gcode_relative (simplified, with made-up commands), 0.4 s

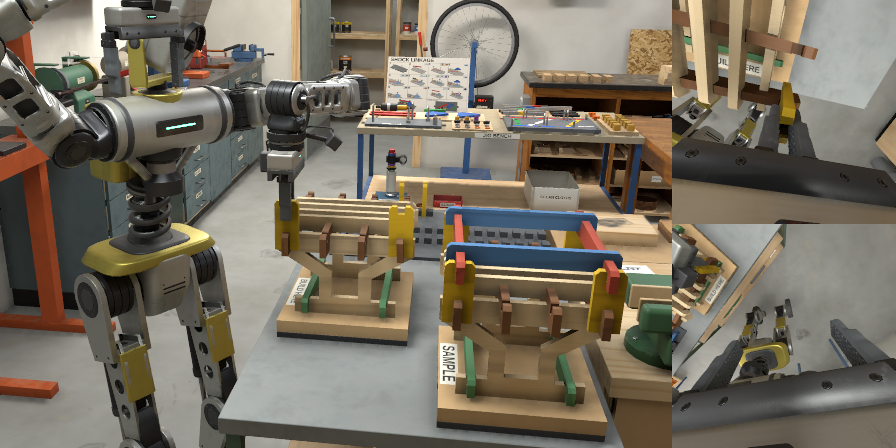R 300 -200 491, 0 0 -100, 0 -100 0, 110. L 427 -9 250, 0 -1 -100, 55 -83 0, 12. Base. Camera 1329 -901 661, -62 71 -32, 75 66 1

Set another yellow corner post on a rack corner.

T2 G91 G1 X-0.1 Y0.8 Z-0.8 A-0.1 B-0.1 C0.0 S24.7
